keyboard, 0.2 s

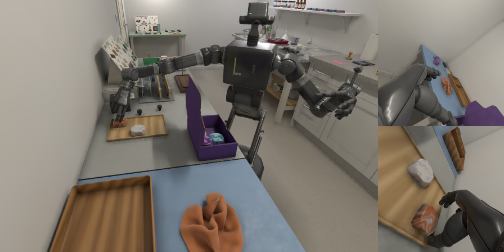R -355 532 916, -43 90 -9, 18 -2 -98, 77, tips 15 1 124, 24 93 125, 6 93 125, -10 40 66, -21 39 60. L 550 341 716, -99 6 -16, -16 -2 99, 96, tips 15 12 123, 21 -106 124, 4 -106 125, -13 -107 122, -28 -104 102. Base. Camera 590, 1 54 84, 100 -1 0

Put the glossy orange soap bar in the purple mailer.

R> f8 e1
